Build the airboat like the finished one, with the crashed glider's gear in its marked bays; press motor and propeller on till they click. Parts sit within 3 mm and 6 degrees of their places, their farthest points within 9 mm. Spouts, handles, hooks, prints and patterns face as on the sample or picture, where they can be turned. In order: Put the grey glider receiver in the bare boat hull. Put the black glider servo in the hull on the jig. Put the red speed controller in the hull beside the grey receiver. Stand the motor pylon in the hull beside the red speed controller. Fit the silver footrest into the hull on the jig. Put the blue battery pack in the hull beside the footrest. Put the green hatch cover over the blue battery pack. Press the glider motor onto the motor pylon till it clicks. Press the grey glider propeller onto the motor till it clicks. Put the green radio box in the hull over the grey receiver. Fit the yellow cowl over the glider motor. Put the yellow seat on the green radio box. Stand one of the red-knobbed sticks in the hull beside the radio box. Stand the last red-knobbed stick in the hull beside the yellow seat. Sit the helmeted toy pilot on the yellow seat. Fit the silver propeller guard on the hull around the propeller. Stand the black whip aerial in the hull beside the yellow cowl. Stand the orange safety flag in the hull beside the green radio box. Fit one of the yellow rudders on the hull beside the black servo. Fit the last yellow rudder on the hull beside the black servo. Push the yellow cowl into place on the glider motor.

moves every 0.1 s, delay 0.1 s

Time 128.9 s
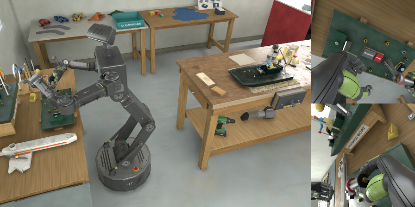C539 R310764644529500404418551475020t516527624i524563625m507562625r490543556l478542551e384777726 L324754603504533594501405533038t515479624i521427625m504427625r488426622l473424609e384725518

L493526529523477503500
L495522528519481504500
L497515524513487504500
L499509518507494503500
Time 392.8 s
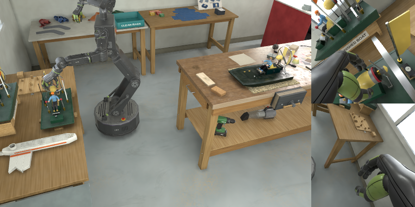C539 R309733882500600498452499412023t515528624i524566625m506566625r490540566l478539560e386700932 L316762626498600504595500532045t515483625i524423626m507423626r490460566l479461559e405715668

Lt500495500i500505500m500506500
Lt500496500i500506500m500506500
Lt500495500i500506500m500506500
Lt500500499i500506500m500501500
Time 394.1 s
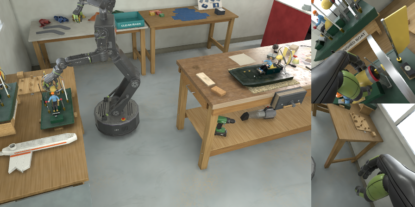C539 R309733882500600498452499412023t515528624i524566625m506566625r490540566l478539560e386700932 L315763627499600501595501532035t515479624i523429626m506429626r491460560l479461554e406715668

L499498504r499499497l500499498
hold
L500499499502500500500
L501499498503500501500
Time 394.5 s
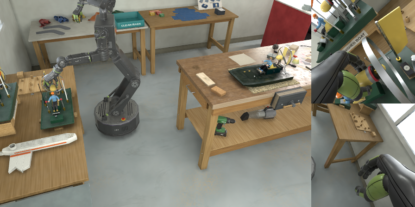C539 R309733882500600498452499412023t515528624i524566625m506566625r490540566l478539560e386700932 L315763629500600496595502532035t515479624i523429626m506429626r490459557l479460552e407715668

L501499497503500501500r500498499l500499499
hold
L501499499502500500500
L501499499
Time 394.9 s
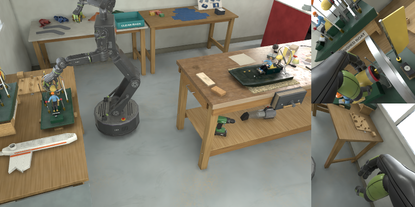C539 R309733882500600498452499412023t515528624i524566625m506566625r490540566l478539560e386700932 L315763628499600500595501532035t515479624i523429626m506429626r490458556l478459551e406715668

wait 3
Lt500495499i500502499m500503499
Lt500499500i500501500m500501500
Lt500502500i500498500m500498500
Lt500504500i500496500m500496500
Lt500509500i500489500m500489500r500501502l500501501
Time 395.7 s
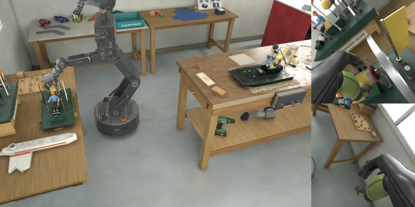C539 R309733882500600498452499412023t515528624i524566625m506566625r490540566l478539560e386700932 L315763627499600501595501532037t515480624i524428626m506428626r490458556l478459551e405715668

Li500491500m500491500r500503503l500502505
Lt500504500i500495500r500502506l500501504
Lr500501504
Ll501500502
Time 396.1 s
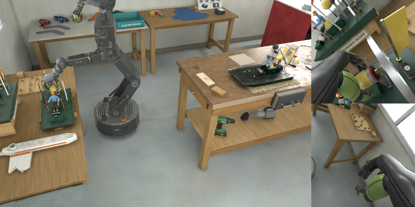C539 R309733882500600498452499412023t515528624i524566625m506566625r490540566l478539560e386700932 L315763627499600501595501532055t515488625i524419625m506418626r490460560l478461555e405715668

Lr500500502
Lm500501500r500500502
Lr500500502l500500502
Lr500500502
L500494501r500500502l500500502
L500483500r500500502
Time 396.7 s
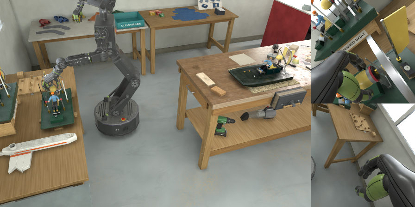C539 R309733882500600498452499412023t515528624i524566625m506566625r490540566l478539560e386700932 L315763627499600501595501532054t515488624i524419625m506419626r490460565l478461558e405715668

L500472501t500508500i500492500m500492500
L501464503
L499459514500504500500
L498456528500510500500e497502498
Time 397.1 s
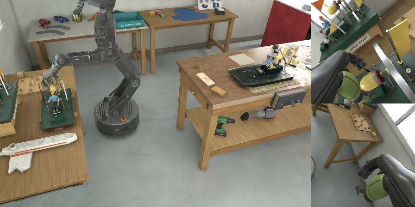C539 R309733882500600498452499412023t515528624i524566625m506566625r490540566l478539560e386700932 L316753627499600501595501532066t514494625i524413626m506413626r490460566l478461559e405715668

L497457542500514500500e499503499
L498462551500517500500
L499468557500519500500
L500474560501520499500l500500501
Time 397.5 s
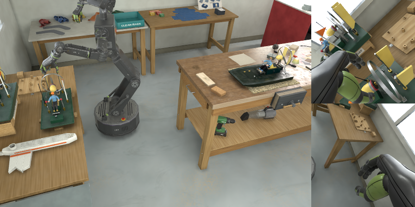C539 R309733882500600498452499412023t515528624i524566625m506566625r490540566l478539560e386700932 L315734646499600501599501510070t515496624i524411626m506411626r490460566l478461559e405715668

L501477562501520499500
L502481563501521500500
L503484564501521500500
L503487564501521499500
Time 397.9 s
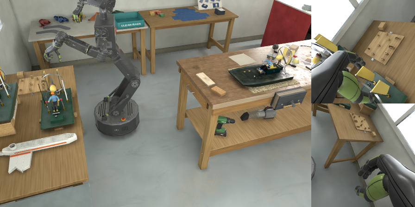C539 R309733882500600498452499412023t515528624i524566625m506566625r490540566l478539560e386700932 L316726669499600501599501484070t515496624i524411626m506411626r490460566l478461560e404715668

L504489565501521499500
L504492566501521500500
L504494563501519500500
L504496558501517499500
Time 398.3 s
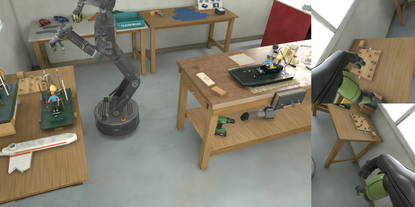C539 R309733882500600498452499412023t515528624i524566625m506566625r490540566l478539560e386700932 L318721696500600500589500455070t515496624i524411626m506411626r490460566l478461560e398714667

L503498547501513500500
L501499533501509500500
L501499520502505500500
hold
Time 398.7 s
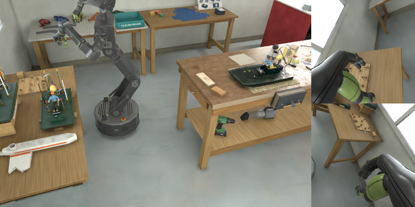C539 R309733882500600498452499412023t515528624i524566625m506566625r490540566l478539560e386700932 L319720716501600500579500439070t515496624i524411626m506411626r490460566l478461560e389713667

hold
hold
hold
hold
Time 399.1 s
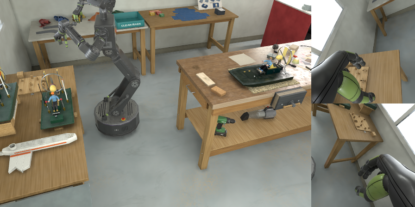C539 R309733882500600498452499412023t515528624i524566625m506566625r490540566l478539560e386700932 L319720718501600502578501437070t515496624i524411626m506411626r490460566l478461560e388713667

hold
hold
hold
hold
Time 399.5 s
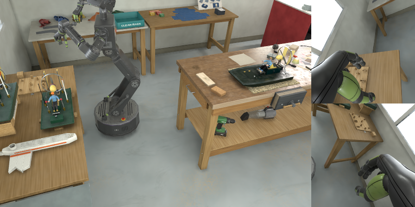C539 R309733882500600498452499412023t515528624i524566625m506566625r490540566l478539560e386700932 L319720718501600502578501437070t515496624i524411626m506411626r490460566l478461560e388713667

hold
hold
L500500500
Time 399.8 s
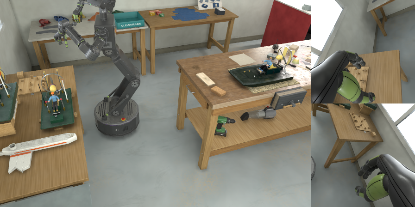C539 R309733882500600498452499412023t515528624i524566625m506566625r490540566l478539560e386700932 L319720718501600502578501437070t515496624i524411626m506411626r490460566l478461560e388713667

done
